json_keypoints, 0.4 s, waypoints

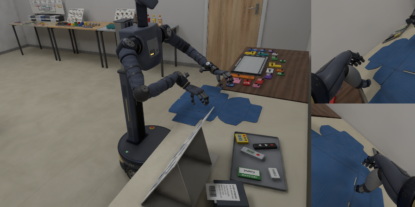R 499 -79 803, 26 1 -96, 96 3 26, 76, tips 15 1 124, 21 92 126, 4 92 125, -12 93 121, -28 93 108. L 562 242 806, 55 -34 -76, -68 33 -65, 62, tips 14 -8 124, 22 -85 126, 3 -85 125, -13 -85 122, -28 -87 109. Base. Camera 987 -1339 1543, -48 73 -48, 85 52 -6
{"right": {"points": [467.5, -79.3, 918.6, 453.1, -80.2, 790.2, 545.3, -76.9, 815.5], "thumb": [14.9, 1.3, 124.0], "index": [21.1, 91.9, 125.6], "middle": [3.9, 91.9, 125.2], "ring": [-12.5, 92.5, 121.4], "little": [-27.8, 93.1, 107.8]}, "left": {"points": [495.8, 283.3, 897.1, 534.2, 255.7, 779.4, 590.2, 228.4, 832.5], "thumb": [14.5, -8.2, 124.0], "index": [21.8, -85.1, 125.6], "middle": [3.4, -84.9, 125.3], "ring": [-12.5, -84.8, 121.5], "little": [-27.7, -86.9, 109.0]}, "base": [0.0, 0.0, 0.000]}

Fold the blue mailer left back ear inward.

{"right": {"points": [458.0, -38.4, 926.3, 431.8, -38.9, 799.9, 525.6, -35.8, 816.3], "thumb": [15.1, 1.6, 124.0], "index": [20.6, 92.2, 125.1], "middle": [3.7, 92.2, 125.5], "ring": [-12.8, 92.2, 121.3], "little": [-27.6, 92.9, 107.9]}, "left": {"points": [505.9, 304.2, 896.3, 544.8, 268.2, 781.3, 592.6, 234.1, 836.3], "thumb": [15.0, -8.7, 124.4], "index": [20.8, -84.0, 125.6], "middle": [4.3, -84.8, 125.3], "ring": [-12.8, -85.3, 121.5], "little": [-27.9, -87.2, 108.9]}}
